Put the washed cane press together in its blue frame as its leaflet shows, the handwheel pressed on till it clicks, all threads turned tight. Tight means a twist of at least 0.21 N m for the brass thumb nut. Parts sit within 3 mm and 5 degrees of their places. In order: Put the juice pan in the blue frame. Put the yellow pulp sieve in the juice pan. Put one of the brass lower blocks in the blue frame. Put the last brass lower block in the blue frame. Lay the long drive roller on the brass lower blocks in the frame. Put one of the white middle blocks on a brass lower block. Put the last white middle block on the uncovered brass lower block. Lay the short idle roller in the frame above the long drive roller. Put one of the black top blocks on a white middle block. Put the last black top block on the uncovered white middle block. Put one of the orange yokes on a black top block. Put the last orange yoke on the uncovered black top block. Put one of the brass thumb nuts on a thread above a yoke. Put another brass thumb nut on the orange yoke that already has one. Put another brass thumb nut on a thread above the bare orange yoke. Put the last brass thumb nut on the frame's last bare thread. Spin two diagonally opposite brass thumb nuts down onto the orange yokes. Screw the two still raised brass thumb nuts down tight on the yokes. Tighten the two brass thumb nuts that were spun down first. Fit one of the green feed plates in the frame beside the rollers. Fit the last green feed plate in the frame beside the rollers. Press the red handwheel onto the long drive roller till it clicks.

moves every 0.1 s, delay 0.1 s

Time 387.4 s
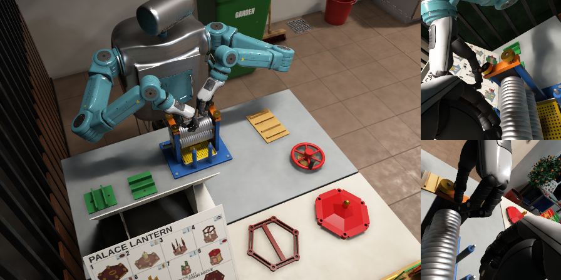C550 R477749479500600500599500489002t517544619i521558622m504563623e392738470 L494749503500600500560500580017t515467623i521435625m504433625e570727552

R494500490t498481505i500511503 L494500511
R490500493 L498501514t500509501
R487501497t499492502m500501500 L504501514t500511502
R486501503t499490502 L509501512t499514502
R488501508t501487502 L513502508t497516503
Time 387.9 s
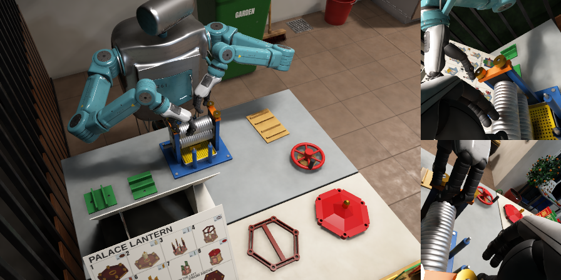C550 R473749475500600500599500489021t513533623i521568625m504568625e388738470 L493749508500600500560500580020t519466623i521432625m504431625e570727553

R492501512t503487502 L516502502t494516502
R497501515t507489502 L515501497t491513501
R502501516t510494501 L513500492t490507500
R506501516t512500501 L509500488t489500500
R510500514t510506500 L502500487t494496500
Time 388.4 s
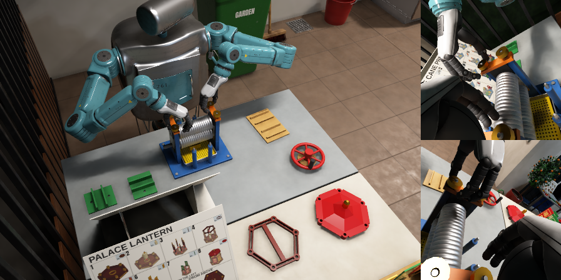C550 R470749481500600500599500489041t513513625i521568625m504569625e386739470 L499749507500600500560500580040t514486625i521432625m504431625e573728558

R510500511t506509500 L497500488t498493500
R506500506t502508499 L492500491t503492499
Rt497506499 L489500494t505491499
Rt495504499 L487500499t507491499
R499500500t495502500 L486500504t509491499
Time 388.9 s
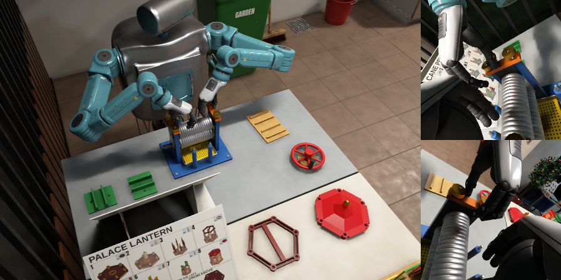C550 R474749484500600500599500489030t518524624i521568625m504569625e390738470 L496749502500600500560500580033t507480624i521432625m504431625e570728553

L487500509t512491500
L490500513t514493500
L494501517t515498501
L502501515t512504501
L509501511t506506501
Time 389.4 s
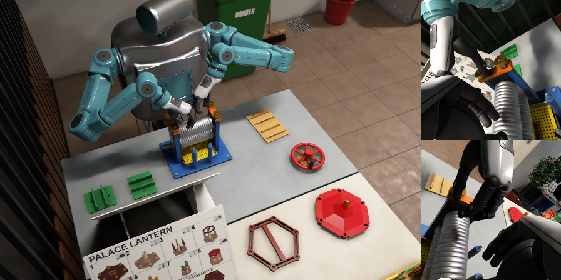C550 R473749484500600500599500489029t515525625i521568625m504569625e389738470 L492749507500600500560500580021t519467623i521432625m504431625e570727552

L511501507t502508502
L513501502t499509502
L514500497t497508502
L516500493t495512502
L516500490t490513503
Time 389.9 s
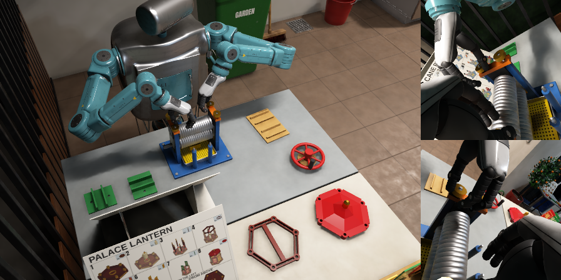C550 R473749484500600500599500489029t515525625i521568625m504569625e389738470 L497749508499600500560500580022t533469623i521432625m504431625e573728558

L512501484t486514503
R502497500t500496500i500505500m500504500 L509498482t480517503i500496500m500496500e499497497
R501489499500499500500t500495500m500505500 L509491487t474516502i500495500
R498483501500495500500m500504500 L512486488t469512501
R491485507500488500500 L516486485t468505500
